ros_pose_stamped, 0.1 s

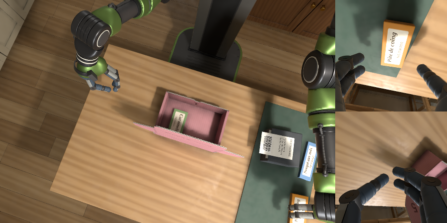R 528 -288 156, 15 36 -92, -62 76 20, 6, tips 0 -12 146, 12 11 146, -12 11 147. L 723 462 85, 26 0 -96, -16 99 -4, 87, tips 0 53 146, 12 -52 146, -12 -52 146. Base. Camera 693 -31 933, -18 -6 -98, -31 95 0
right_pose: {position: {x: 0.5285, y: -0.2877, z: 0.1555}, orientation: {x: -0.312, y: 0.929, z: 0.150, w: 0.132}}
right_gripper: {position: 0.0063}
right_thumb: {thumb_x: 0.0000, thumb_y: -0.0125, thumb_z: 0.1456}
right_index: {index_x: 0.0115, index_y: 0.0109, index_z: 0.1465}
right_middle: {middle_x: -0.0115, middle_y: 0.0110, middle_z: 0.1468}
left_pose: {position: {x: 0.7226, y: 0.4619, z: 0.0847}, orientation: {x: -0.083, y: 0.988, z: -0.010, w: 0.132}}
left_gripper: {position: 0.0873}
left_thumb: {thumb_x: 0.0000, thumb_y: 0.0527, thumb_z: 0.1455}
left_index: {index_x: 0.0115, index_y: -0.0519, index_z: 0.1464}
left_middle: {middle_x: -0.0115, middle_y: -0.0515, middle_z: 0.1465}
base: {forward: 0.0000, left: 0.0000, turn_left: 0.000}

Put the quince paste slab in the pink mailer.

right_pose: {position: {x: 0.5286, y: -0.2873, z: 0.1557}, orientation: {x: -0.312, y: 0.929, z: 0.150, w: 0.132}}
right_gripper: {position: 0.0062}
right_thumb: {thumb_x: 0.0000, thumb_y: -0.0128, thumb_z: 0.1459}
right_index: {index_x: 0.0115, index_y: 0.0105, index_z: 0.1465}
right_middle: {middle_x: -0.0115, middle_y: 0.0112, middle_z: 0.1465}
left_pose: {position: {x: 0.7237, y: 0.4663, z: 0.0414}, orientation: {x: -0.053, y: 0.990, z: -0.014, w: 0.131}}
left_gripper: {position: 0.0876}
left_thumb: {thumb_x: 0.0000, thumb_y: 0.0529, thumb_z: 0.1455}
left_index: {index_x: 0.0115, index_y: -0.0517, index_z: 0.1463}
left_middle: {middle_x: -0.0115, middle_y: -0.0516, middle_z: 0.1464}
base: {forward: -0.0001, left: -0.0001, turn_left: 0.000}
